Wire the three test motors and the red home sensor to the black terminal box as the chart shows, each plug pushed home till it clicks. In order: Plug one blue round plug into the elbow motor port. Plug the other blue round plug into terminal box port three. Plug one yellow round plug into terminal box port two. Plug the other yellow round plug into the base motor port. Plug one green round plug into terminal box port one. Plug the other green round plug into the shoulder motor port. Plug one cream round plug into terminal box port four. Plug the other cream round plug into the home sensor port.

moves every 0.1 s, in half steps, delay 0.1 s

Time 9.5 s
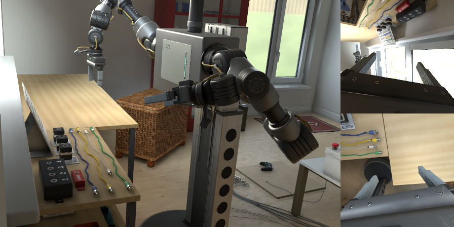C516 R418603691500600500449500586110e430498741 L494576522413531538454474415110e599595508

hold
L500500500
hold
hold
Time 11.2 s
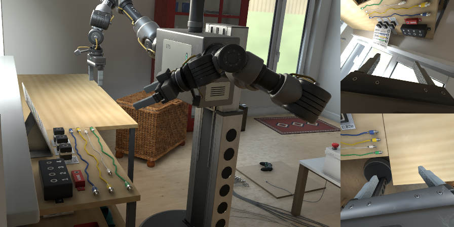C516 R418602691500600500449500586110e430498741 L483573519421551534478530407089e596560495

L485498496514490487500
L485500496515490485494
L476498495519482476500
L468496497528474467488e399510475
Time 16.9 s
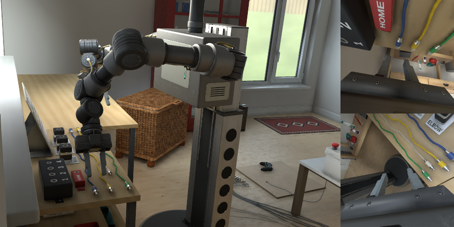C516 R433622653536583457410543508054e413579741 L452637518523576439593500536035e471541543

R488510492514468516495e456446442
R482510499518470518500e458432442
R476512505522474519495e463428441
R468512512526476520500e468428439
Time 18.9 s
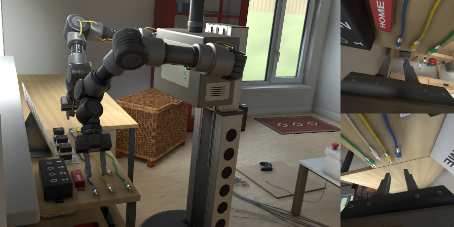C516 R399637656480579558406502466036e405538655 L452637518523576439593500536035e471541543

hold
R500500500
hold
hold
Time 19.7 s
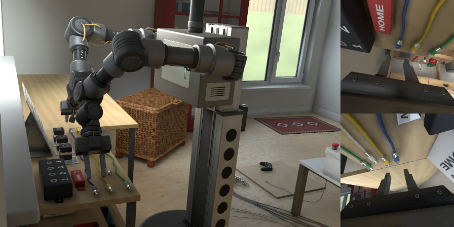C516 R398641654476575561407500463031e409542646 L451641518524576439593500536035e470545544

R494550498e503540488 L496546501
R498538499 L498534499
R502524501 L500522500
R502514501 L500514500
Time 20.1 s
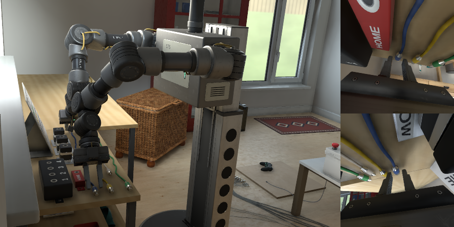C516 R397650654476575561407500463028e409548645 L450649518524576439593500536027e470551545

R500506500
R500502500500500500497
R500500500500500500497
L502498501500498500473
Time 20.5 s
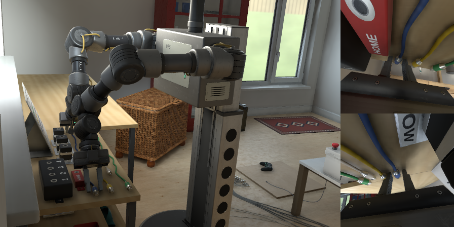C516 R397652654476576561407500463028e409549645 L450651518524576439593500536027e469553546

R500500500500500500476
L500500500500500500500
hold
hold
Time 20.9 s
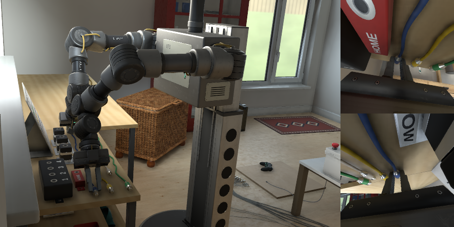C516 R397652654476576561407500463016e409549644 L450651518524576439593500537016e469553546

hold
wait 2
R500488500498502499500 L500488500501498502500
R502474501492502500500 L500474500505496505500
R502454499479508500500 L498454501515492515500
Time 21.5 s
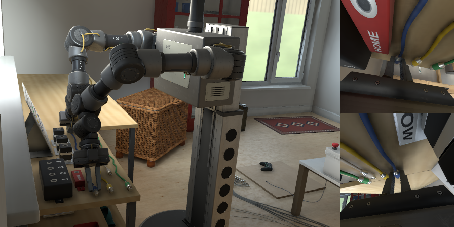C516 R397650654477577559407499464016e408547646 L450649518523577440593501538016e470550544

R504440495466512501500 L495440503524488524500
R504438493456518500500 L491438504533482530500
R507446490450520500500 L488446507536480533500e570428410
R508456488448520500500 L483456510538478536500
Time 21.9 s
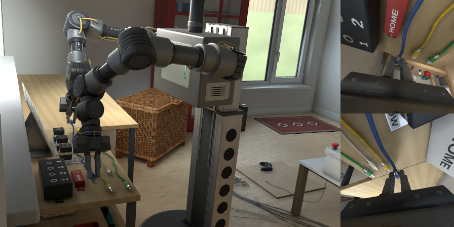C516 R398639653481589542404492474016e403535660 L449639519514589456588509547016e477539532

R509460484448520500500e481476640 L480462513540478536500e585472406
R510462480448520500500e487494640 L479468515540480536500e590500403
R510464478448520502500 L477474514539480538500
R512470474448518502500e499520627 L477480516537480538500
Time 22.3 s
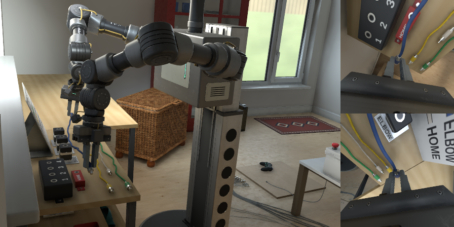C516 R400630649484599505401484495016e399528694 L444631522491598485575516564016e498533510

R512472472448518500500e504536624 L474484519540478536500
R513476470448518500500e509538613 L470486525540478536500
R516478467448520500500 L467488528537480538500
R518480457448520502500 L466490532537480538500
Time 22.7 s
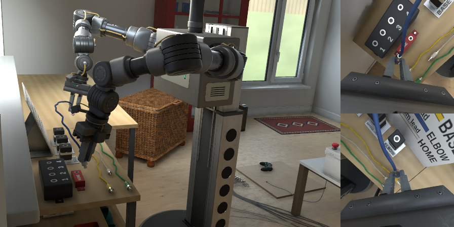C516 R402626643483595475402485511016e400533712 L439628526470595505562515577016e510537500

R522484452446518501500 L465492536539480538500
R520490443446518501500 L456496544539480538500
R512496437448518500500 L446498545538480536500e528566483
R481504434454516499500 L426506527533482530500
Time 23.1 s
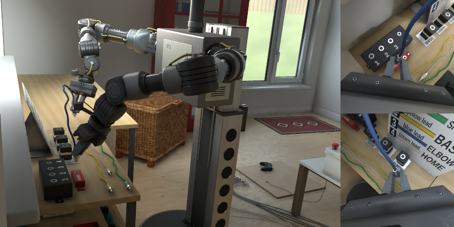C516 R407623631476578442405494531016e402548727 L429626535442578524545507589016e523551493

R449512438465514500500 L412514504526486526500
R437518451477508502500e499544502 L417520491516492517500
R447522466487504501500 L437524486508496509500
R470520483 L465522490
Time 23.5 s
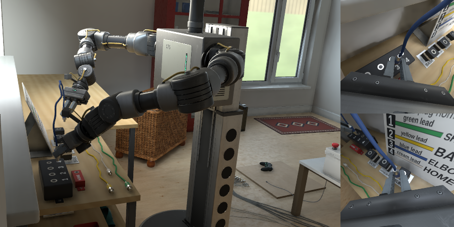C516 R396625621471566431408500538016e403557728 L413629534431566529539500592016e517561495

R491518495 L488518497499498502500
hold
R502504501
L500500500
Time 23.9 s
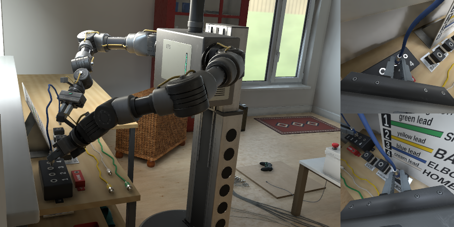C516 R395628620471566431408500539016e402559728 L412631533430566528538500593016e516563496

hold
hold
hold
hold
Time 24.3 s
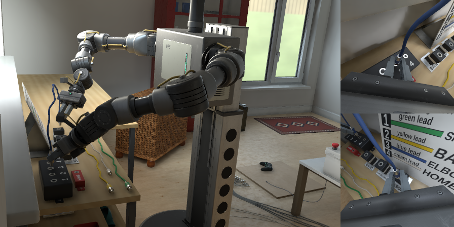C516 R395628620471566431408500538016e402559728 L412632533430566528538500593016e516563496

hold
R499502498 L500500500
R495510496 L498504501502500501500
R491518495 L496510501
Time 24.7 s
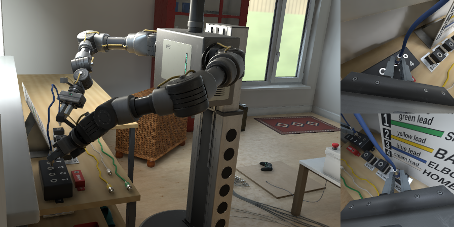C516 R394628620471566431408500538016e402559727 L412632533430566528538500593016e516563496

R490520497 L496512501
R496516499 L498514499
R500514500 L500514500
R502514501 L502516501
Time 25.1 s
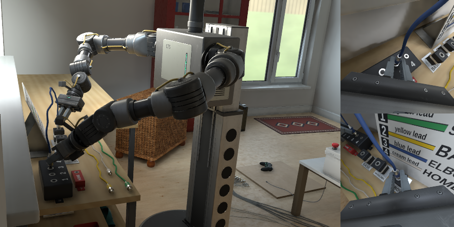C516 R393632620471566431408500538016e402562727 L411635533430565529538500593016e515566497

R500518500 L500518500
R500522500502500499500 L500522500499500496500
R500524500 L500524500e490502505
R501526498 L500528500e490502505
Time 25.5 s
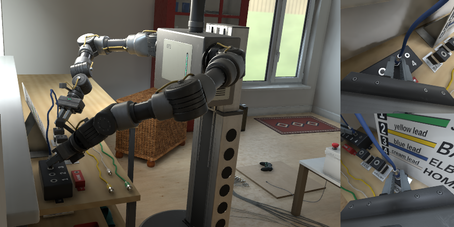C516 R393634620470565430408500539016e403563727 L411636533430565529538500593016e515567497

R501526498505498497500 L500528500
L500524500
R500512500503498497500 L500512500
R500504500501498498500 L500504500501502498500
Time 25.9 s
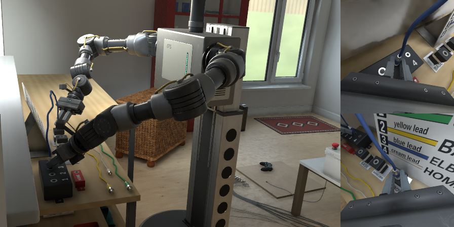C516 R393635620471565430408500539016e403564726 L411637533430565529538500593016e515567498

R500500500 L500500500
R500496500 L502496501
hold
hold
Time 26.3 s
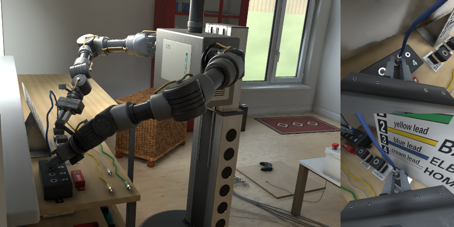C516 R393635620472566430407500538016e403564727 L411637533430565529538500592016e515566497

hold
R500496500499500502510 L502496501500500500510
hold
hold
hold
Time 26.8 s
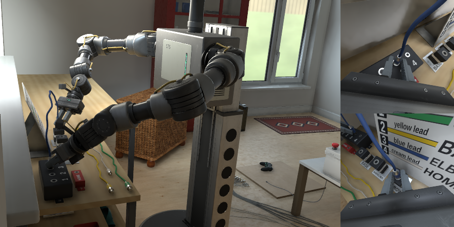C516 R393634619471566430407500538026e403564727 L411636533430565529538500592026e515566497

R503500503 L502500499
R505496512502500499500 L512496495499500498500
R514490525506498500506 L527490491495502495506
R527480545516494501500e505462520 L552480486488506490500
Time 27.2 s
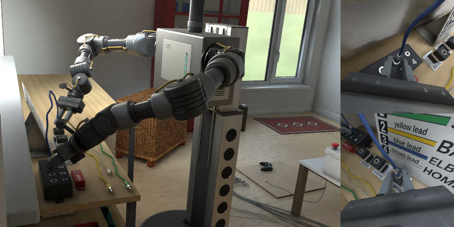C516 R394633622472567431407499537032e403562729 L413636532431567529539500592032e517564496

R539476561527488499500e505440512 L574476488482510482500
R544474563542484499500 L588474496473516471500
R547478561554480499503 L595476504463520460503
R536484556560478501500 L587480502458522457500e463404521
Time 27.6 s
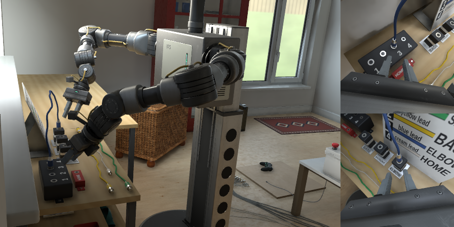C516 R402629632477580444404492528035e403553730 L428631531444579523547507588035e521556494

R522492552563476499500 L578488497456524456500e446408535
R511496549563476499500 L567492490456524456500
R503498547565478500500 L560494486455524454500
R498502543562478501500 L553494482455522454500
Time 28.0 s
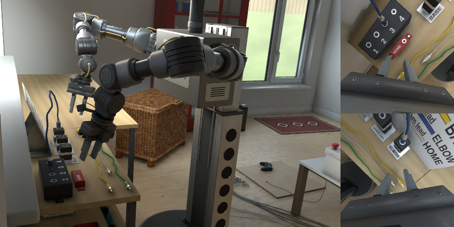C516 R406627643483596478401485507035e399536713 L443629530472596503563516576035e512538499

R494506542562478501500 L547498480455522454500
R492512541562476501500e506468369 L545502482456524456500
R493516538560476501500e515472359 L542508483456524456500
R496524534560478501500e522492352 L540520484456522456500e406494604
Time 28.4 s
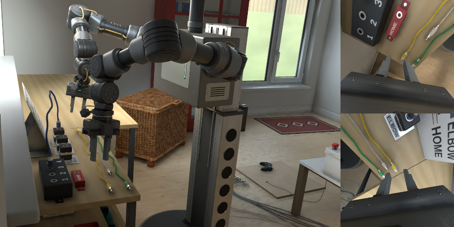C516 R405629652482596522403486481035e400527682 L454629526504596472581514557035e492529516

R498534530560478501500e530512344 L537532488456522456500e404512616
R499544525554480501500e533540357 L529540492459520461500e413534616
R499544516546482501500e531556384 L523544494466518467500e425546608
R504538509534488499500e526552416 L515538498476514474500e448544581
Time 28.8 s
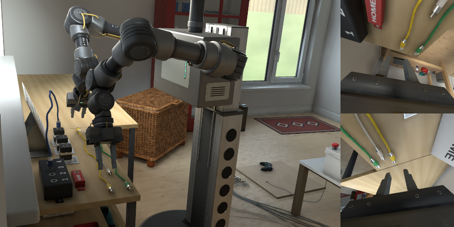C516 R404638657477581553407497464035e406534654 L460636524523581445590504543035e475534539

R503522505520492502500e520530445 L508524500485508485500e471534550
R503510503e512514472 L506512502491504493500
R502502501502498501500
L500500500500500500500
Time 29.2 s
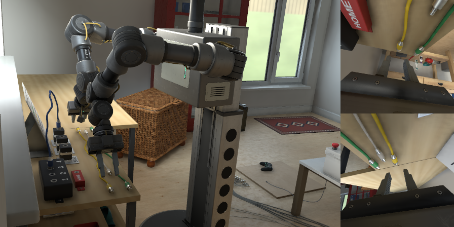C516 R405640658474576560408500460035e409537647 L461640524526575439592500539035e471539545

hold
R500500500500500500493 L500500500500500500497
R500512500 L500510500500500500500
R502530501502500501488 L500528500502500501493
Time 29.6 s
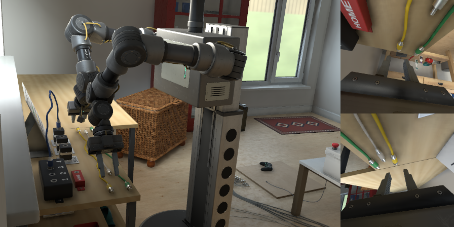C516 R405641658474576560408500460029e409537647 L461640524526575439592500539032e471539545

R502544501 L500544500
R501548498 L501550498
R501540498 L502540499
R500526500 L502524501
